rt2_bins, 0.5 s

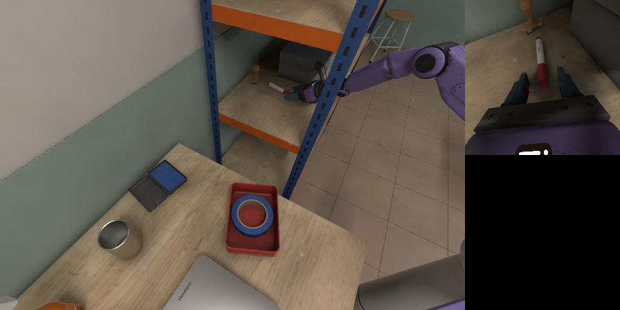R 742 106 20, 71 45 -53, 54 -84 0, 56. Camera 53 523 572, 60 -14 -79, -23 -97 0

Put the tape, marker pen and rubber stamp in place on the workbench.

0 129 128 128 128 128 128 210
